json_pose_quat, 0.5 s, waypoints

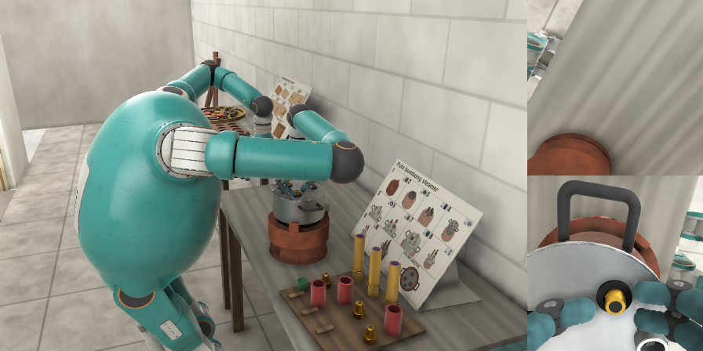R 379 -33 219, -2 3 -100, -98 -20 1, 27, tips 0 -23 130, 12 21 131, -12 21 131. L 363 245 190, 0 2 -100, 87 50 1, 126, tips 0 95 132, 12 -93 134, -12 -93 134. Base. Camera -85 -1190 769, 28 89 -37, 95 -30 -2
{"right": {"position": [0.379, -0.033, 0.219], "rotation": [0.004, -0.774, 0.633, 0.017], "gripper": 0.027, "thumb": [0.000, -0.023, 0.130], "index": [0.012, 0.021, 0.131], "middle": [-0.012, 0.021, 0.131]}, "left": {"position": [0.363, 0.245, 0.190], "rotation": [0.004, -0.499, -0.866, -0.009], "gripper": 0.126, "thumb": [0.000, 0.095, 0.132], "index": [0.012, -0.093, 0.134], "middle": [-0.012, -0.093, 0.134]}, "base": [0.000, 0.000, 0.000]}

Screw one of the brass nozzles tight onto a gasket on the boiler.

{"right": {"position": [0.379, -0.033, 0.252], "rotation": [0.004, -0.774, 0.632, 0.016]}, "left": {"thumb": [0.000, 0.095, 0.131], "index": [0.012, -0.094, 0.134], "middle": [-0.012, -0.094, 0.134]}}
